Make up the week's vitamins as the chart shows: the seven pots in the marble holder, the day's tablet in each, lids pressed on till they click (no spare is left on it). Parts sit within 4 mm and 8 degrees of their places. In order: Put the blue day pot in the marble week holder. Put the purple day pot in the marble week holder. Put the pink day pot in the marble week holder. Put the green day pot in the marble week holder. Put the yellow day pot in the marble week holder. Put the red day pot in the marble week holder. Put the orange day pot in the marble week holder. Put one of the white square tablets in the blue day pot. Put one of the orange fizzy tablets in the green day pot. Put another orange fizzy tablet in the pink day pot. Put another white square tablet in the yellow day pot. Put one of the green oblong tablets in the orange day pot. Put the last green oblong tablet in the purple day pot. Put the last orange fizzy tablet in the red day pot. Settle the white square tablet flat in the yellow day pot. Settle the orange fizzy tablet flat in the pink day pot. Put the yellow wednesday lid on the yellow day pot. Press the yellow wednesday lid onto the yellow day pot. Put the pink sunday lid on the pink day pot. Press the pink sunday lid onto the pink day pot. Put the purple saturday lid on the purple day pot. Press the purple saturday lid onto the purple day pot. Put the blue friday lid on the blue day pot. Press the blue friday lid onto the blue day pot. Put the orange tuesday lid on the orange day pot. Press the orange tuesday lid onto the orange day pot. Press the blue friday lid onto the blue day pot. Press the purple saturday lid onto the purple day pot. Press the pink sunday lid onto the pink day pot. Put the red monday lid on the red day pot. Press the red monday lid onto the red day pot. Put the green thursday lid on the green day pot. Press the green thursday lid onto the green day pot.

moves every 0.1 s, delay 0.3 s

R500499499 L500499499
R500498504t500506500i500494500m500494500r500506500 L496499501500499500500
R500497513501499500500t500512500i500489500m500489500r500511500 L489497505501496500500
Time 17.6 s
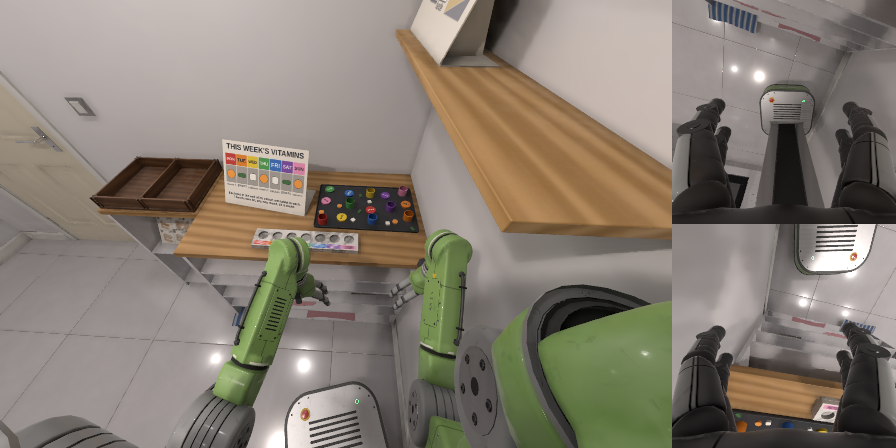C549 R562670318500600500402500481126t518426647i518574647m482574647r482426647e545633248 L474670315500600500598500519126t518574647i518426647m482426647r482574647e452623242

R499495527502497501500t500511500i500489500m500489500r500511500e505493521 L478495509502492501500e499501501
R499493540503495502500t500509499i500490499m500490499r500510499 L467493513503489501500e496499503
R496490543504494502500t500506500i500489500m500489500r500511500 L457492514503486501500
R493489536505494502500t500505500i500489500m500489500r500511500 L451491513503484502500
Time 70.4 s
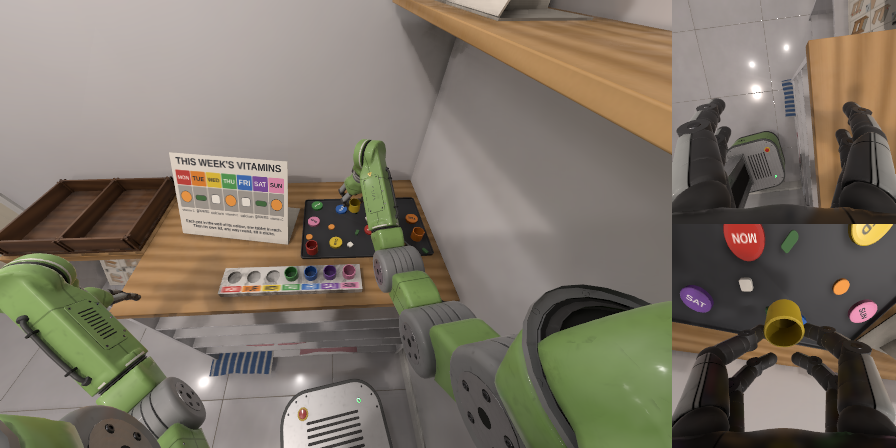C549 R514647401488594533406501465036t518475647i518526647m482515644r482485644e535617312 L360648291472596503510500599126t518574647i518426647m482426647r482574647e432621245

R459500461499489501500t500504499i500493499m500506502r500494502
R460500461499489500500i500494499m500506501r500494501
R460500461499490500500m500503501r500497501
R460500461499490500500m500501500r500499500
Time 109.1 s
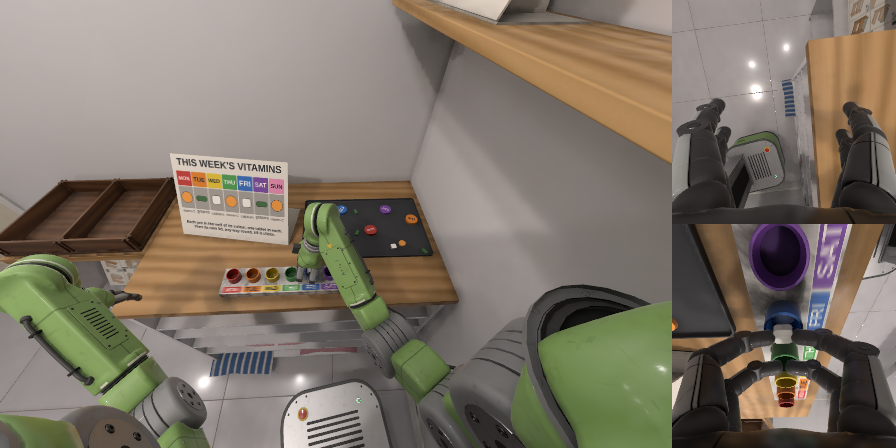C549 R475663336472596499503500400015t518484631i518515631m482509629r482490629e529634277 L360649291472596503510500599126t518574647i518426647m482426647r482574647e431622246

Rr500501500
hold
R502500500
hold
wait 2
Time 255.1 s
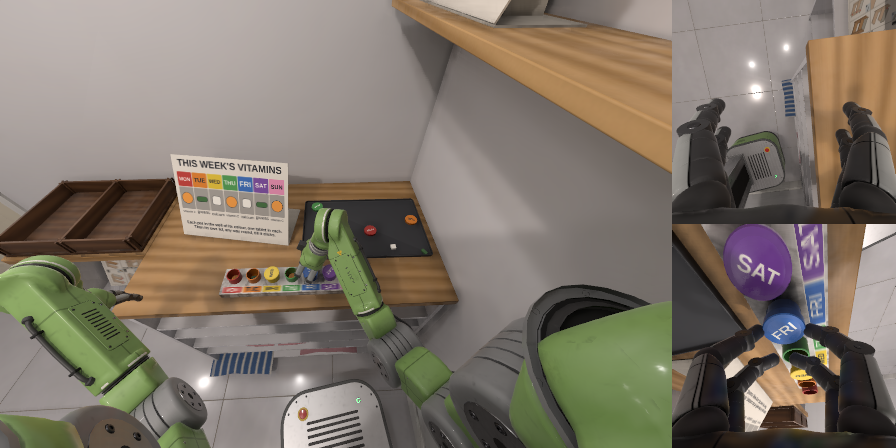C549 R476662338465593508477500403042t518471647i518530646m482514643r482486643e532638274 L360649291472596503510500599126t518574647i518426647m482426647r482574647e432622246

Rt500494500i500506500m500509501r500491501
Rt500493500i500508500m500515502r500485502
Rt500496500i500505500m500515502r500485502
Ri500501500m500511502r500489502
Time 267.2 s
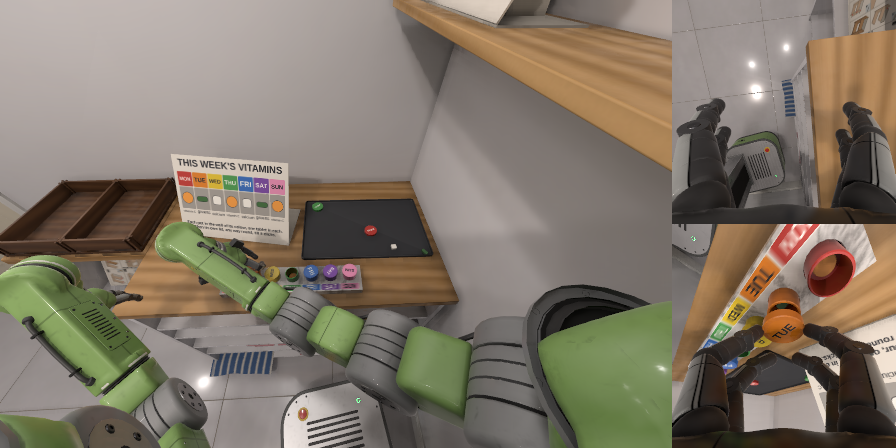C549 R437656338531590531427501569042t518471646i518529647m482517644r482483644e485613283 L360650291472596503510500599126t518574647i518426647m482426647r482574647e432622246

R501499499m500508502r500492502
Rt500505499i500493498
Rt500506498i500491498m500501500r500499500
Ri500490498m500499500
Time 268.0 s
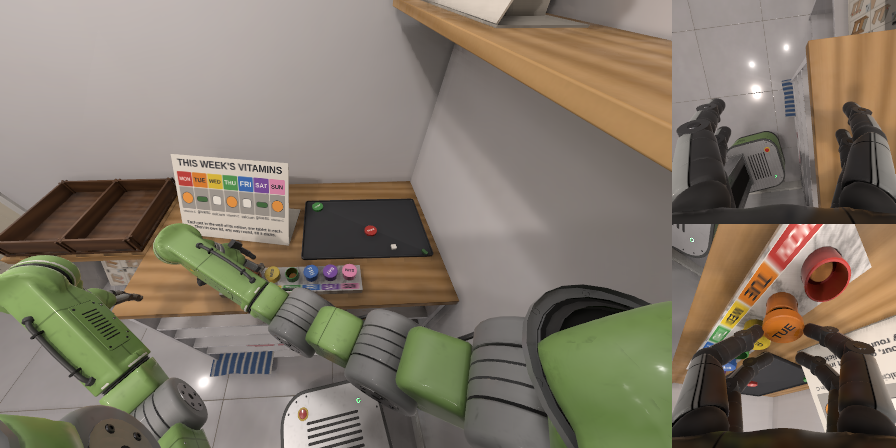C549 R436657337530590532427500568043t518470647i518529647m482521645r482479645e485613282 L360650291472596503510500599126t518574647i518426647m482426647r482574647e432622245

R503499499m500501500
hold
Rt500507498r500499500
hold
hold
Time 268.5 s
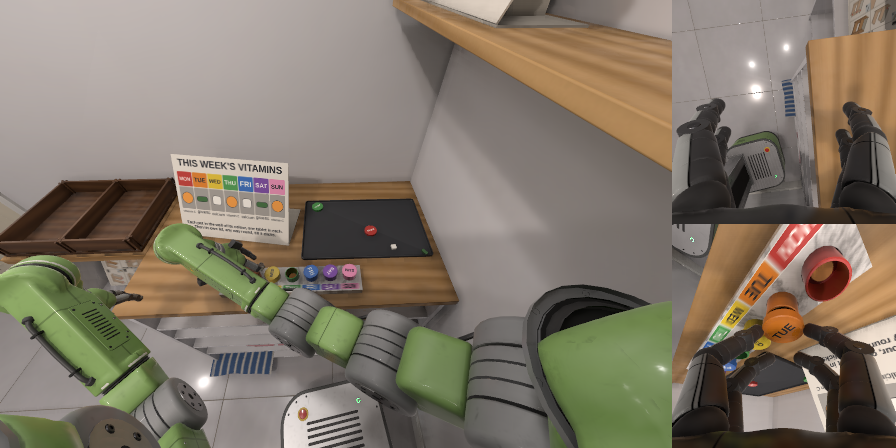C549 R436657337530590532427500568043t518470647i518529647m482519645r482480645e485614282 L360650291472596503510500599126t518574647i518426647m482426647r482574647e432622245

R501503499
R502507499
R502509499
R502509499
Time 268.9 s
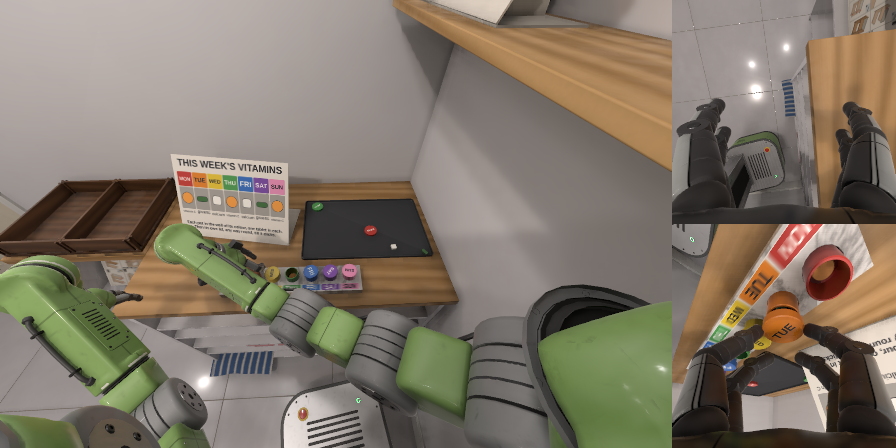C549 R436657337530590532427500568043t518470647i518529647m482520645r482480645e485614282 L360650291472596503510500599126t518574647i518426647m482426647r482574647e432622245

R502507499500499500500
R503504500
R503502500
R503502500t500508499i500488498m500498500r500502500
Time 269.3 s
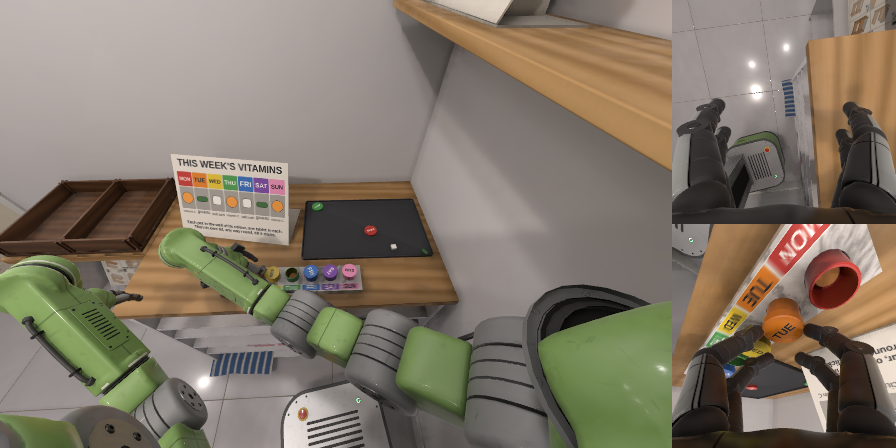C549 R436661337530590532427500568043t518470647i518529647m482520645r482480645e485615282 L360650291472596503510500599126t518574647i518426647m482426647r482574647e432622245

Rt500509498i500487497m500496499r500504499
Rt500510498i500485497m500495499r500505499
Rt500512497i500483496m500494498r500505498
Ri500482495m500495498r500505498
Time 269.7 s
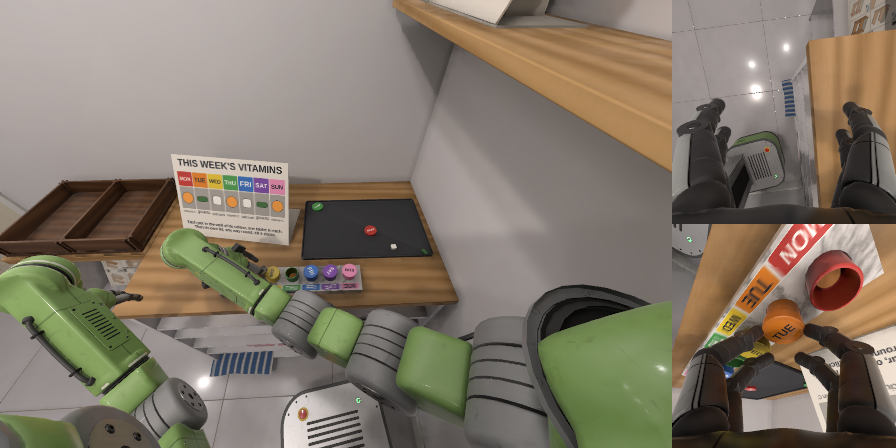C549 R436661338529590532427500568043t518471647i518529646m482520645r482480645e486616282 L360650291472596503510500599126t518574647i518426647m482426647r482574647e432622246

Rt500510498i500486497m500497499r500503499
Rt500503499i500495499m500501500r500499500
Rt500499500i500501500m500504501r500496501
Rt500499500i500501500m500505501r500495501
Rt500498500i500502500m500505501r500496501
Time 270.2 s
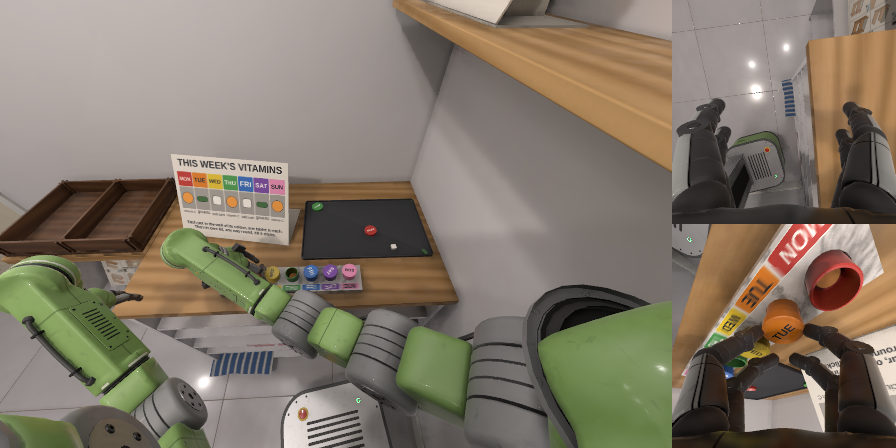C549 R436661338529590532427500568042t518471647i518529646m482513643r482487643e486616282 L360650291472596503510500599126t518574647i518426647m482426647r482574647e432622246

Rt500498500i500502500m500504501r500496501
Rt500494500i500505500m500509501r500491501
Rt500493500i500508500m500516502r500484502
Rt500496500i500505500m500515502r500485502
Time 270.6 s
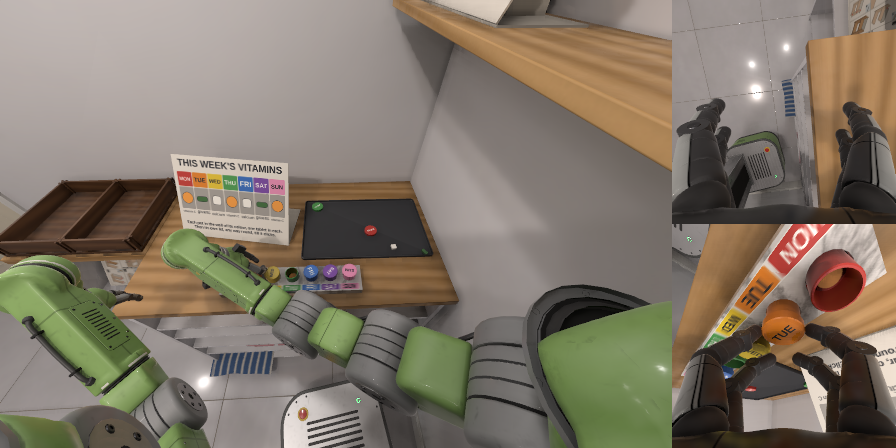C549 R437662338530590532427500568047t518468647i518531646m482518644r482482644e486616282 L360650291472596503510500599126t518574647i518426647m482426647r482574647e432622246

Ri500502500m500511502r500489502
R501498499t500501500
R501492500m500503500
R502486499
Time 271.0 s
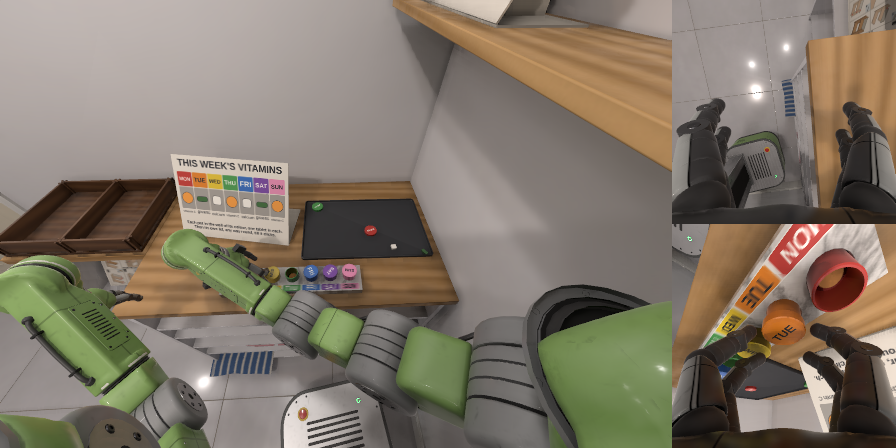C549 R437662338530590532427500568059t518462647i518537646m482533646r482467646e486616282 L360649291472596503510500599126t518574647i518426647m482426647r482574647e432622245

R506484495m500501500r500499500
R511487489
R516492484
R518499483
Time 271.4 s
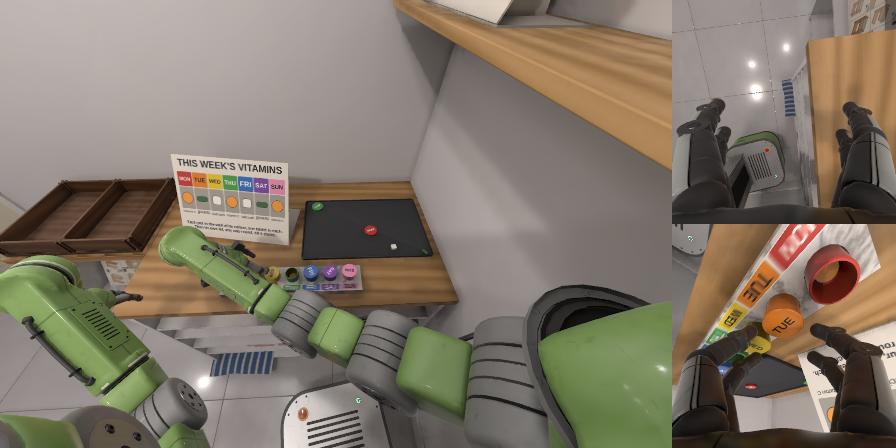C549 R437658338530590532427500568058t518463647i518537646m482537646r482464647e486615282 L360650291472596503510500599126t518574647i518426647m482426647r482574647e432622245

R513508487e511507492 Le499501501
R507516493
R503518498
R501499500500500500500
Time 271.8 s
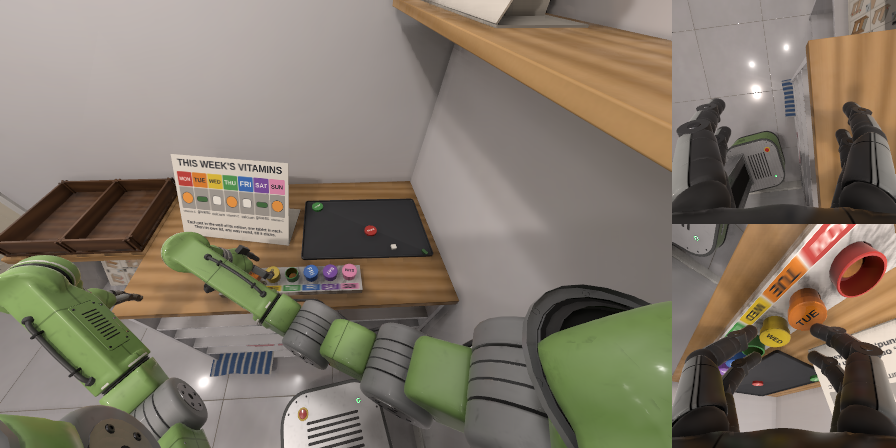C549 R442656332529590532426499568058t518463647i518537646m482537647r482463647e490620279 L360650291472596503510500599126t518574647i518426647m482426647r482574647e432622246

R501500499
hold
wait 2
R501502499 L501502500
R501506499 L501506500
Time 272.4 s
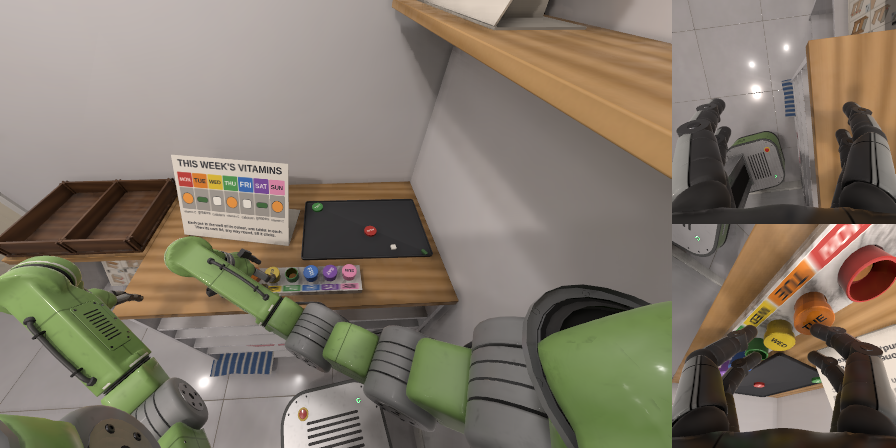C549 R443658331529590532426500568058t518463647i518537646m482537647r482463647e491621278 L360650291472596503510500600126t518574647i518426647m482426647r482574647e432623246

R501509500e500510500 L501509499e499511501
R502508499e499511500 L501507499
R501499499500500500500 L501498500
Ri500502502
hold
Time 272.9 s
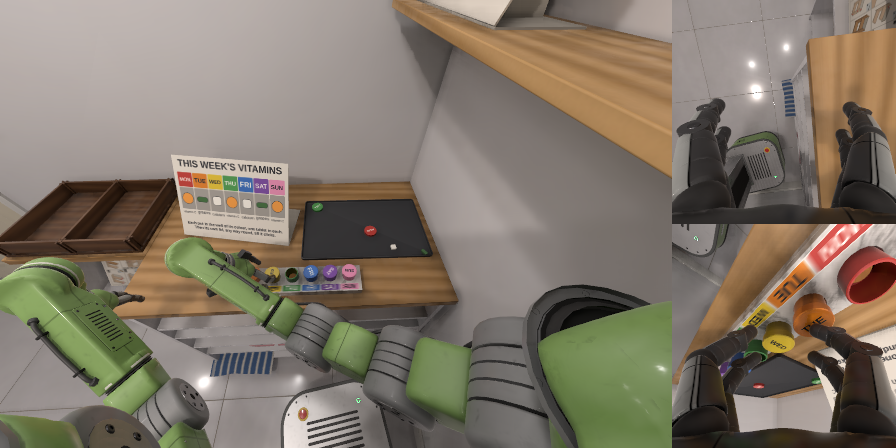C549 R442659332529590533426499568057t518463647i518536646m482537647r482463647e491621278 L360651291472596503510500599126t518574647i518426647m482426647r482574647e432624246

hold
R499495502499500498500
R495491506498500498500
R488492513
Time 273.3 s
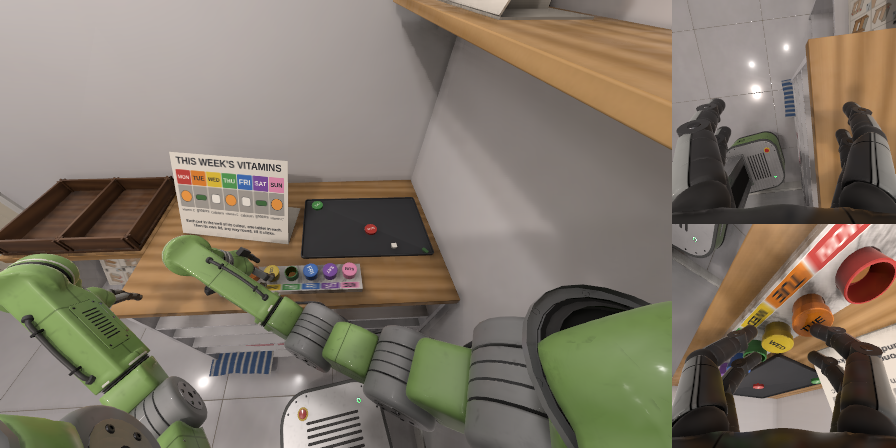C549 R442656331528590533426498568058t518463647i518537646m482537647r482463647e491621277 L360649291472596503510500599126t518574647i518426647m482426647r482574647e432622246

R484499516
R488507511500500500500i500499500 L501499499
R495513504
R501512500
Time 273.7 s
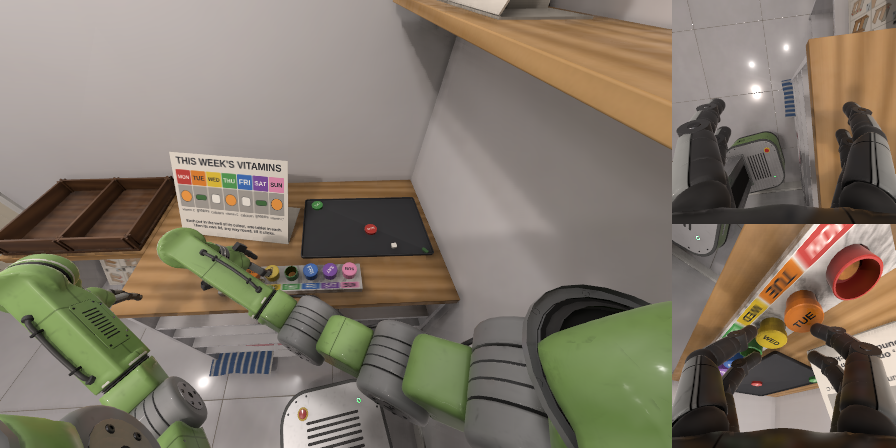C549 R440654334530590531426501568059t518463647i518538647m482537647r482463647e487616280 L360649292472596503510500599126t518574647i518426647m482426647r482574647e431622246

R502506499
hold
R501500499
hold
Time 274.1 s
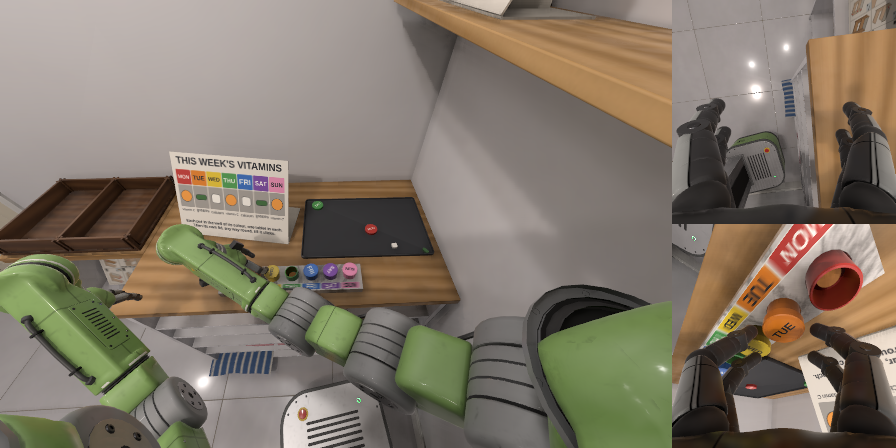C549 R437659338531590531427502568058t518463647i518537647m482537647r482463647e485614282 L360649291472596503510500599126t518574647i518426647m482426647r482574647e432622246

hold
hold
hold
Rt500506500i500494500m500494500r500506500
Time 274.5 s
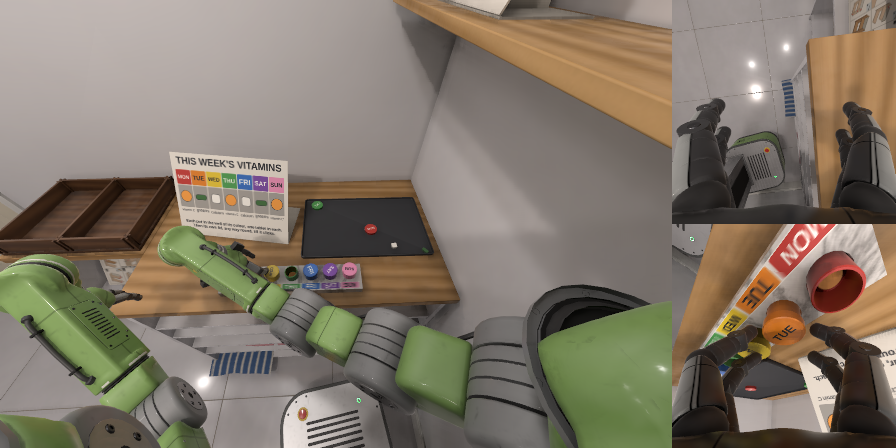C549 R436660338530590531426501568058t518463647i518537647m482537647r482463647e485614282 L360649291472596503510500599126t518574647i518426647m482426647r482574647e432622246

Rt500511500i500489500m500489500r500511500
Rt500503499i500495499m500495499r500505499
Rt500507499i500489498m500489498r500511498
Rt500511497i500484495m500485496r500515496
Rt500513497i500483496m500485496r500515496
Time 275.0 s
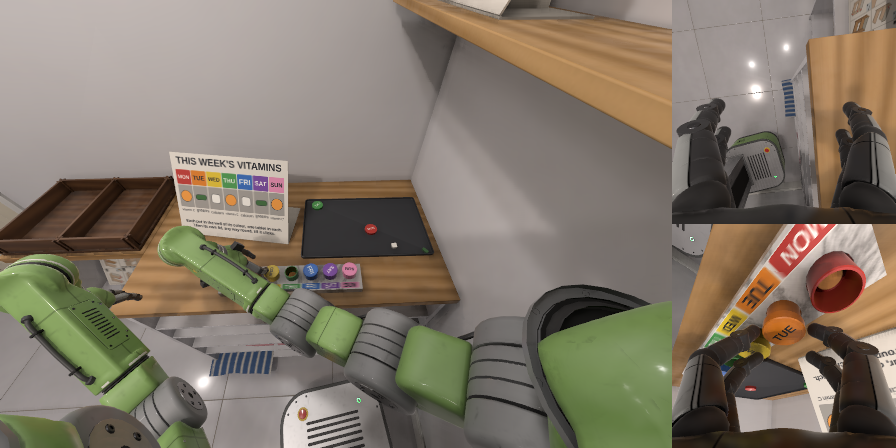C549 R436660338530590531426501568048t518468647i518532647m482532647r482468647e485614282 L360649291472596503510500599126t518574647i518426647m482426647r482574647e432622246

R502498499t500514497i500482496m500488497r500512497
R502496499t500514497i500482496
R501494499
R501492499t500512497m500500501r500500501
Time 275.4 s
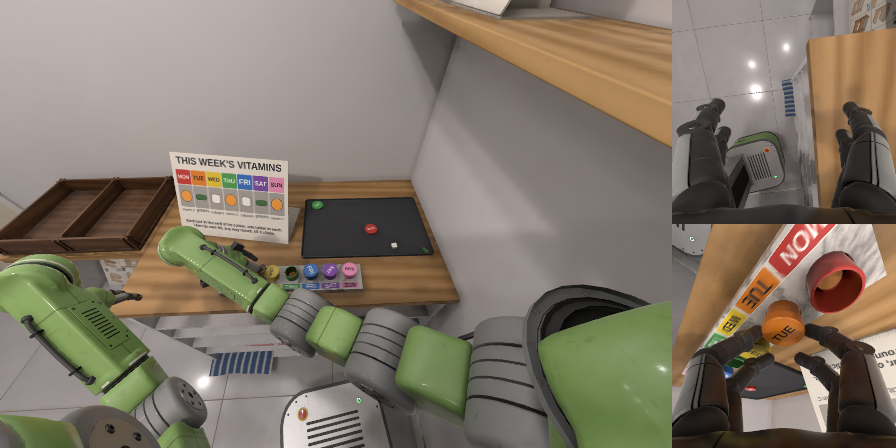C549 R436660338530590531426501568043t518470646i518529646m482518643r482483643e485614282 L360649291472596503510500599126t518574647i518426647m482426647r482574647e432622246

R501492499t500511497i500483496m500503501r500497501
R502495499500501500500t500509498i500486497m500505502r500495502
R502498499t500508499i500488498m500506502r500494502
Rt500507499
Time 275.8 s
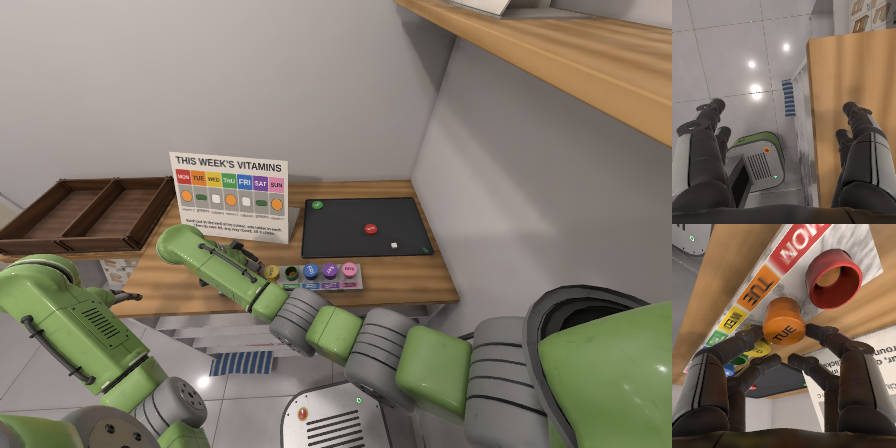C549 R436658338530590531426501568042t518471646i518530647m482512642r482489642e485614282 L360649291472596503510500599126t518574647i518426647m482426647r482574647e432622246

hold
Rt500508498m500502500
Ri500489497r500499500
hold
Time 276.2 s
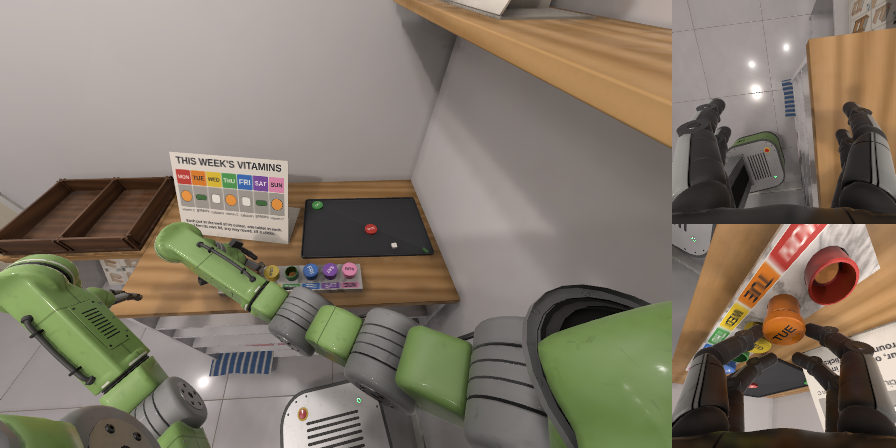C549 R436657338531590531427501568043t518471647i518530647m482518644r482482644e485613283 L360649291472596503510500599126t518574647i518426647m482426647r482574647e432622246

hold
R501501499t500509497i500486497m500498499r500502499
R501504499t500510497i500485497m500496499r500503499
R502506499t500511497i500484496r500504499
R502505499t500512497i500482496m500495499r500505499
R502503499m500497499r500503499
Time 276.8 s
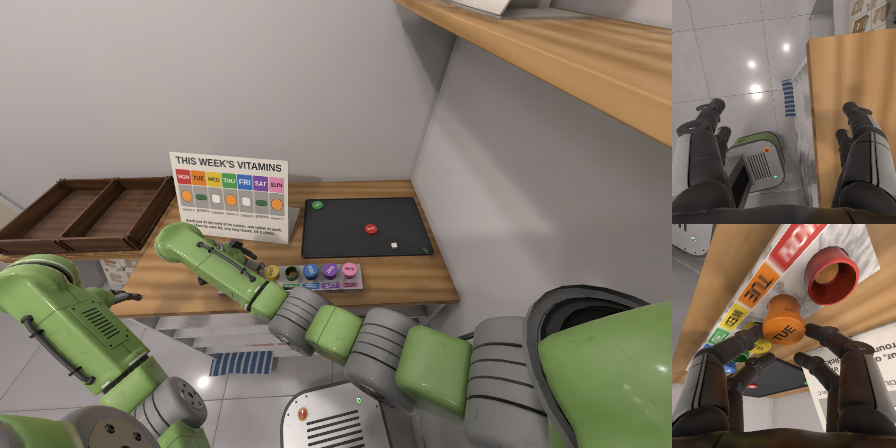C549 R436657338531590531427501568043t518471647i518530647m482519644r482482644e485613283 L360649291472596503510500599126t518574647i518426647m482426647r482574647e432622246

R501501499t500511497i500484496m500499500r500501500
Rt500510498i500485497m500502501r500498501
Rt500509498i500487497m500504501r500496501
Rt500508498i500488497m500504501r500496501
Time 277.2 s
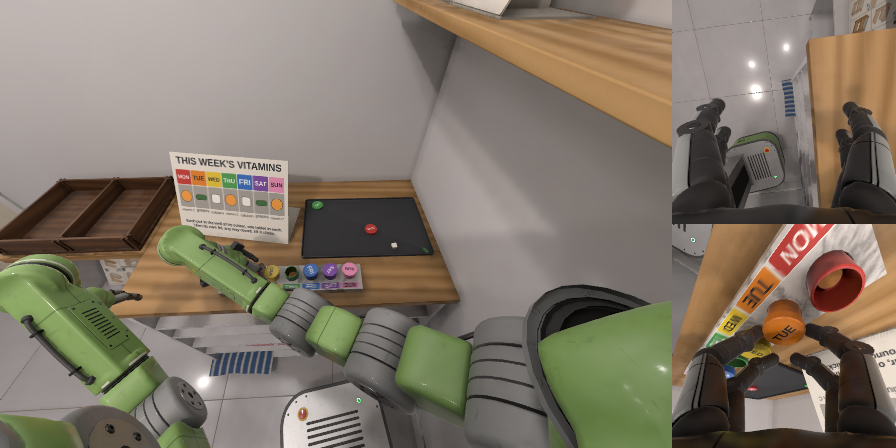C549 R436659338531590531427501568042t518471647i518530647m482514643r482487643e485614282 L360649291472596503510500599126t518574647i518426647m482426647r482574647e432622246

Ri500489498m500504501r500496501
Rt500506499i500492499m500502501r500498501
Rt500502500i500497500m500499500r500501500
Rt500499500i500500499
Rt500499500i500501500m500499500r500501500
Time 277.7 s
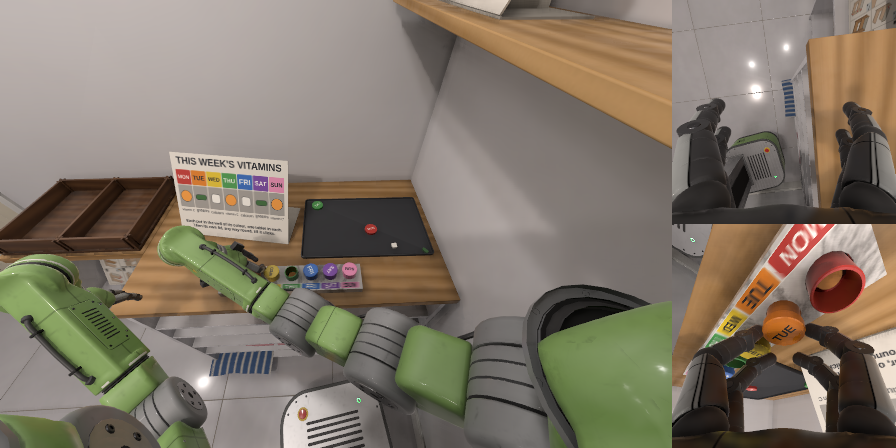C549 R436660338531590531427501568043t518471647i518530647m482518644r482482644e485614282 L360649291472596503510500599126t518574647i518426647m482426647r482574647e432622246

Rt500498500i500502500m500501500r500499500
Rt500498500i500502500m500503500r500497500
Rt500495500i500505500m500509501r500491501
Rt500493500i500507500m500516502r500484502
Rt500496500i500504500m500515502r500484502
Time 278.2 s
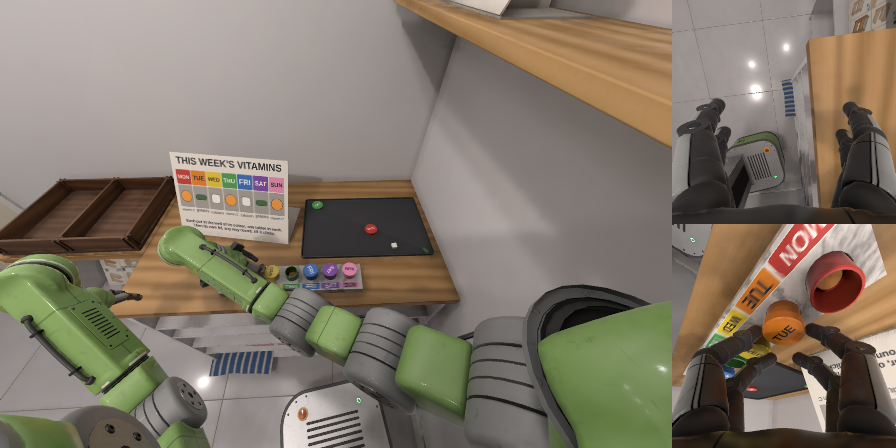C549 R436660338531590531427501568047t518469647i518532647m482518644r482483645e485614282 L360649291472596503510500599126t518574647i518426647m482426647r482574647e432622246

Rm500511501
Rr500494500
Rm500503500
R502497499
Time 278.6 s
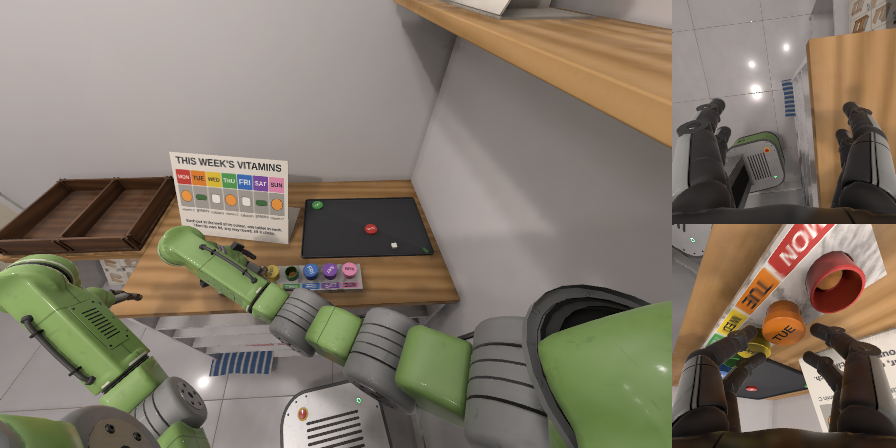C549 R436660338531590531427501568059t518463647i518537647m482533646r482467647e485614282 L360649291472596503510500599126t518574647i518426647m482426647r482574647e432622246

R502488500r500499500
R502479502500498500500
R502480504500491500500
R503487505500482500500
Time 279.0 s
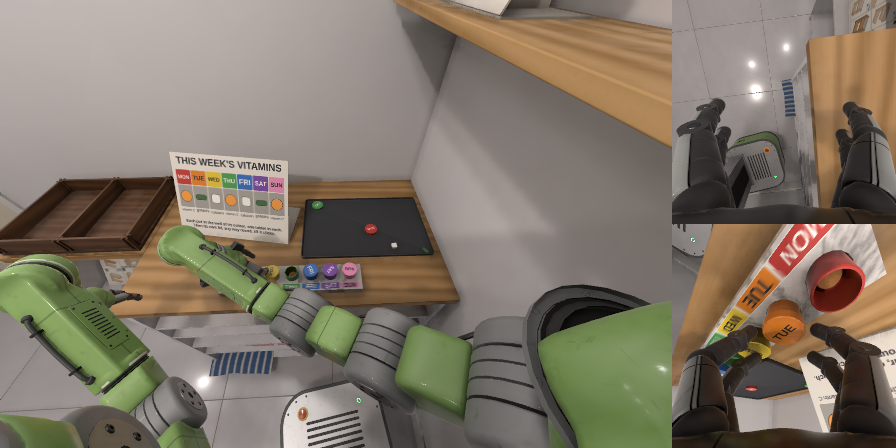C549 R436659338531590531427501568059t518463647i518537647m482536646r482464646e485614282 L360649291472596503510500599126t518574647i518426647m482426647r482574647e432622246

R503493504499475501500
R502496504499472501500
R501498503499471500500
R500498503499470500500
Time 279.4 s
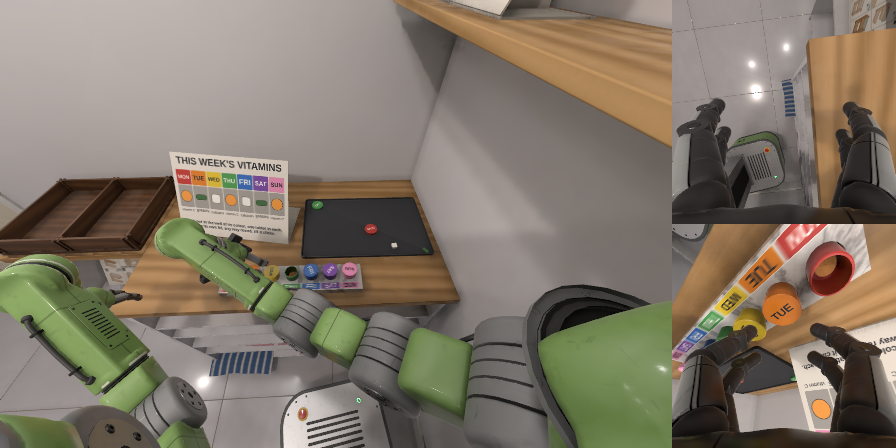C549 R436652340524590536416501554059t518463647i518537647m482537646r482463646e486615282 L360649291472596503510500599126t518574647i518426647m482426647r482574647e432622246

R499498503499470500500
R500499503499471500500
R500499503499471500500e515507500 Le499501501
R500499503499471500500
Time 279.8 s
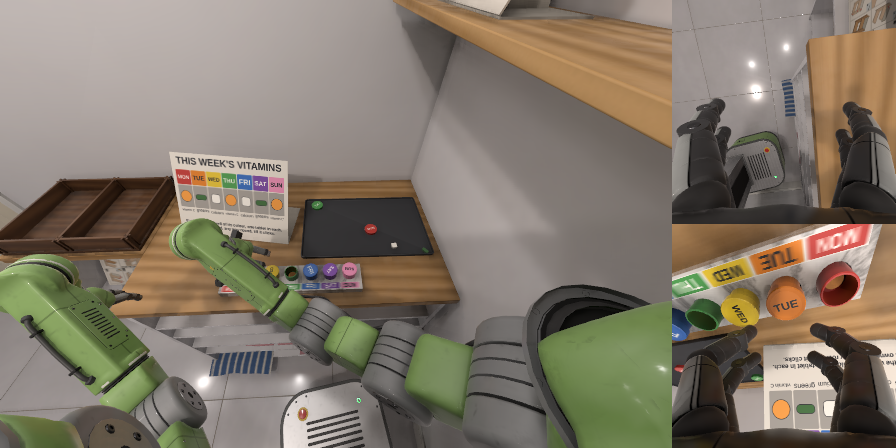C549 R436651342507591540401501514059t518463647i518537647m482537646r482463646e493622280 L360649291472596503510500599126t518574647i518426647m482426647r482574647e432622246

R500499503499470500500
R501501502499471500500
R501500502499471500500
R500499502499471500500
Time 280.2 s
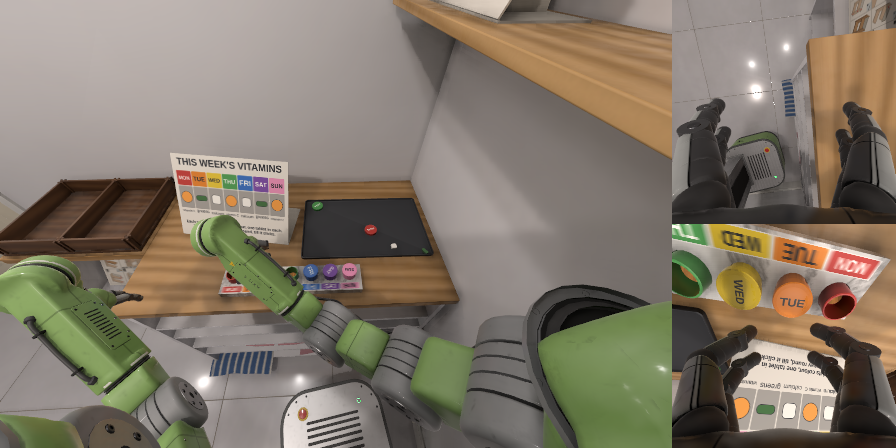C549 R434652343490592538404502471059t518463647i518537647m482537646r482463646e499626281 L360650291472596503510500599126t518574647i518426647m482426647r482574647e431624246

R501500501499471500500
R501501501499471499500
R501501500499471499500
R501500501499473500500
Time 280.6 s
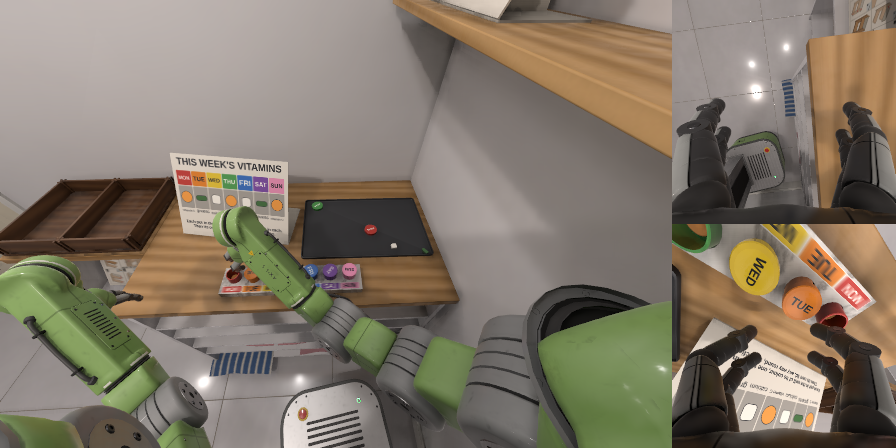C549 R434652344476593529425501434059t518463647i518537647m482537646r482463646e503628283 L360650291472596503510500599126t518574647i518426647m482426647r482574647e431624246

R502502502500479500500
R502504504500487500500
R502503503500494500500
R502500500500498500500
